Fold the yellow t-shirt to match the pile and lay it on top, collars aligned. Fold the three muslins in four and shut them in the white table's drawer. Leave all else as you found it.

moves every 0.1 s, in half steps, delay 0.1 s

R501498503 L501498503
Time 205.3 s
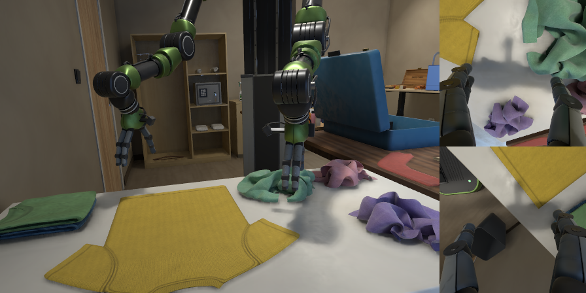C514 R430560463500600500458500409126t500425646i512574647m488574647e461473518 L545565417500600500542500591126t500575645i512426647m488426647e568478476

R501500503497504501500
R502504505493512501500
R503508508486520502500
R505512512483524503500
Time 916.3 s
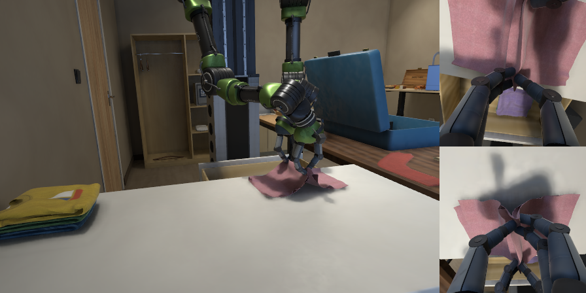C514 R562573451499600503403500476000t500498643i512516643m488508648e496506515 L555573480502600491406499466000t500510645i512496647m488495646e581512577

hold
L498500504
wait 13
R500482500 L499484502498500499500
R499466502 L497468501496500498500
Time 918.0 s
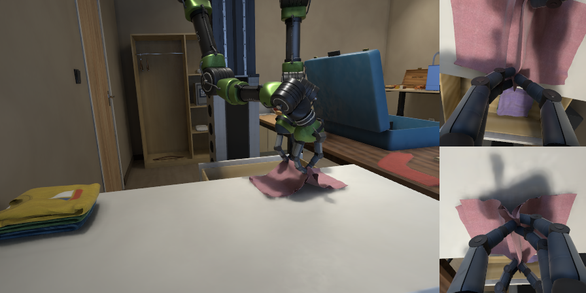C514 R562573451499600504403500476000t500498643i512516643m488508648e496506515 L555573480502599490406499466000t500510645i512496647m488495646e581512577

R497452501 L497452501494500499500
R497448501 L497446501492500498500
R499442502 L499442502
R499440502497500501500 L499440502494500499500
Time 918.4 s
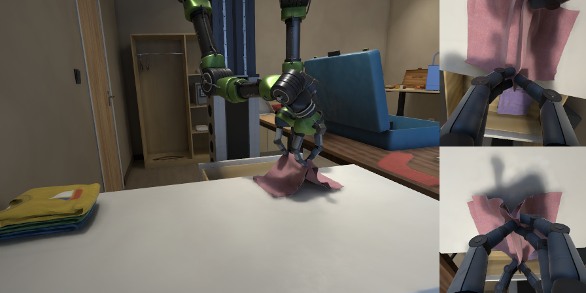C514 R562566451499600503403500476000t500498643i512516643m488508648e495506515 L555566480503599487406499466000t500510645i512496647m488495646e581512579

R499436502496500500500 L499438502
R499436502494500499500 L499436502496500500500
R498436504 L499436502496500498500
R498436504496500500500 L498436504496500498500
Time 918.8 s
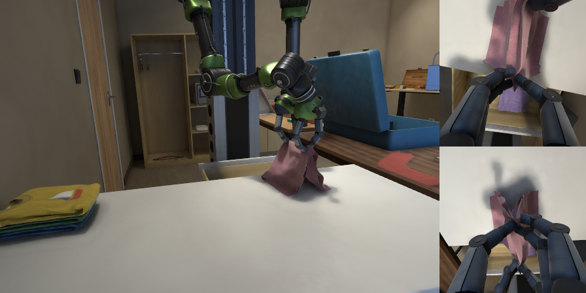C514 R562555451500600501403500476000t500498643i512516643m488508648e495507516 L555555480504599484406498466000t500510645i512496647m488495646e581512580

R499438502496500500500 L498440504496500498500
R499442502494500499500 L499442502496500498500
R501448503 L499448502496500498500
R501454503496500498500 L499454502
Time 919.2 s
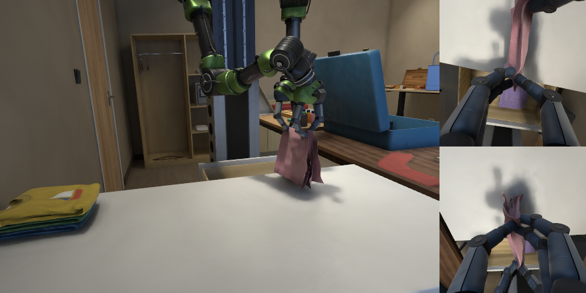C514 R562544451500600498403499476000t500498643i512516643m488508648e495507516 L555544480505598481406498466000t500510645i512496647m488495646e581512579

R499468502 L499468502
hold
hold
hold
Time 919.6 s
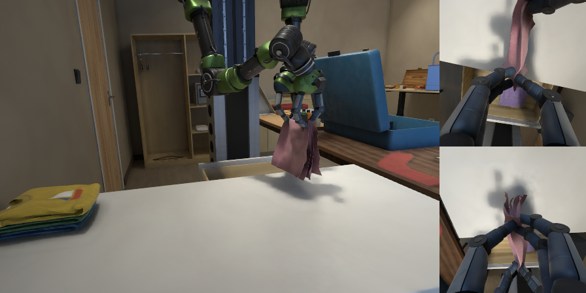C514 R562538451501600496403500476000t500498643i512516643m488508648e496506516 L555538480505598480406498466000t500510645i512496647m488495646e581512577

hold
hold
hold
hold
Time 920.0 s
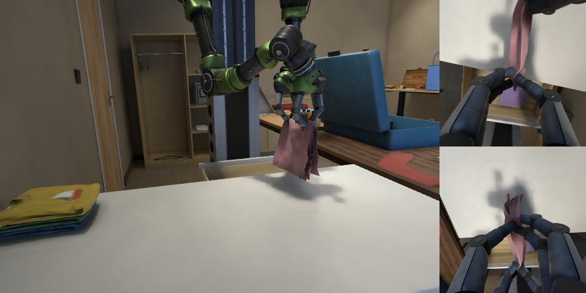C514 R562538451501600496403500476000t500498643i512516643m488508648e496506516 L555538480505598481406498466000t500510645i512496647m488495646e581512577

hold
L498500504
hold
hold
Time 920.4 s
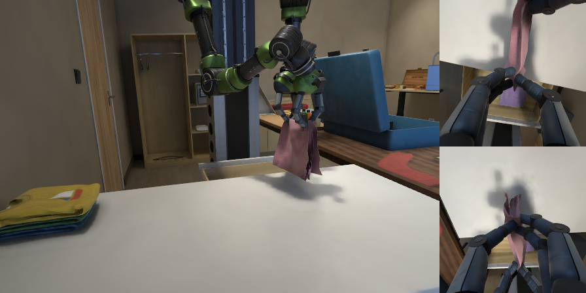C514 R562538451501600496403500476000t500498643i512516643m488508648e496506516 L555538480505598481406498466000t500510645i512496647m488495646e581512577

hold
hold
hold
hold
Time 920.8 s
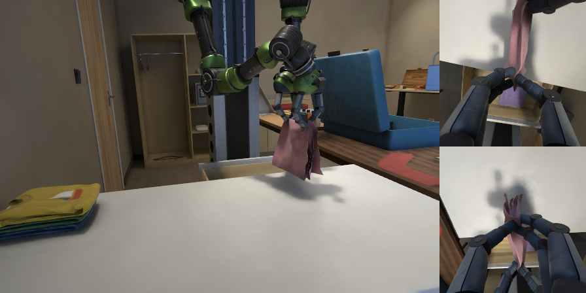C514 R562538451501600496403500476000t500498643i512516643m488508648e496506516 L555538480505598481406498466000t500510645i512496647m488495646e581512577

hold
hold
hold
hold
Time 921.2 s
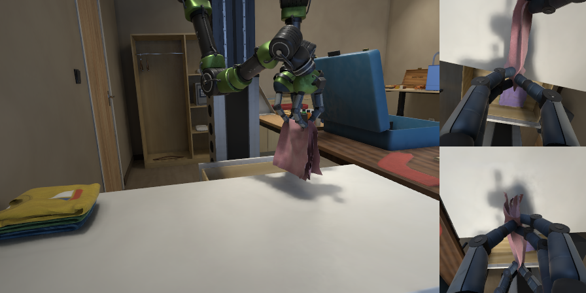C514 R562538451501600497403500476000t500498643i512516643m488508648e496506516 L555538480505598481406498466000t500510645i512496647m488495646e581512577

hold
hold
hold
B496497504
